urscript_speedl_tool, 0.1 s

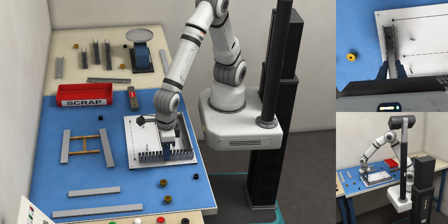R -2 1071 1283, 0 100 0, -14 0 99, 24. Base. Camera 1959, 0 57 82, 100 0 0

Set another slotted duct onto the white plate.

speedl(in_tool([-0.003, 0.006, 0.043, 0.00, 0.00, 0.00]), a=5)
rq_move(255)
set_base([0.000, 0.000, 0.00])
